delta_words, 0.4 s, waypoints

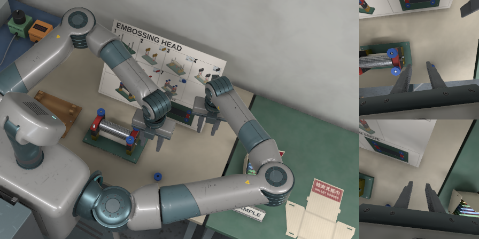R 246 1506 825, -1 100 0, 98 1 -18, 38. L 55 1493 752, -1 100 0, 95 1 -32, 44. Base. Camera 1617, 9 86 49, 99 -10 0

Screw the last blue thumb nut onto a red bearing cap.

R right 0 L right 31 down 75 near 68 ccw 30 B500500500
